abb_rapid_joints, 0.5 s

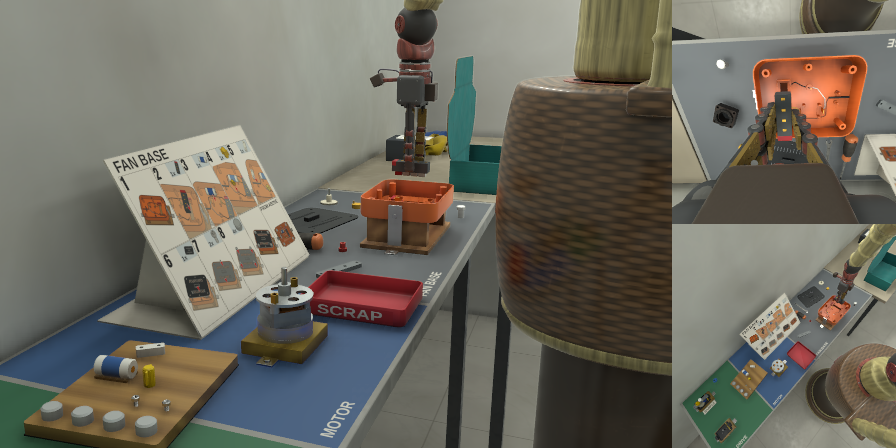R joints 34 35 27 94 -1 23 137, 495 -314 155, 1 -1 -100, -18 98 -2, 23. Torso joints 413. Base. Camera -88 995 414, 49 -83 -27, -86 -51 0
MoveAbsJ [34.0,35.0,27.0,94.0,-0.9,22.8,136.6], vmax, fine, tool0;
g_MoveTo 22.7;
Set_torso [413.2];
Set_base [0.0,0.0,0.0];

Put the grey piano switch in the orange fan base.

MoveAbsJ [34.7,39.0,28.3,91.7,0.0,20.7,136.0], vmax, fine, tool0;
g_MoveTo 13.2;
